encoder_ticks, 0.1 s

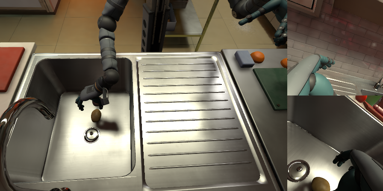R joints 3 35 2 73 -5 -84 106, 329 -518 693, 7 -7 -100, -34 -94 4, 71, tips 15 4 124, 24 89 125, 7 90 126, -10 41 64, -22 40 58. L joints 37 21 -14 116 54 -63 54, 503 15 1121, 16 -88 -45, -96 -2 -29, 96, tips 15 12 123, 21 -106 124, 4 -106 125, -13 -107 122, -28 -104 102. Torso joints 722. Camera 760 -466 1410, -48 24 -85, 38 92 5
2087,2446,2067,2874,1994,1097,3257,71,15,4,124,24,89,125,7,90,126,-10,41,64,-22,40,58,2474,2292,1892,3366,2660,1329,2659,96,15,12,123,21,-106,124,4,-106,125,-13,-107,122,-28,-104,102,722

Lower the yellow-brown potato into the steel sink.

2039,2488,2109,3015,2034,1010,3243,71,15,4,124,24,89,125,7,90,126,-10,40,65,-22,40,58,2476,2292,1892,3365,2659,1328,2660,96,15,12,123,21,-106,124,4,-106,125,-13,-107,122,-28,-104,102,722
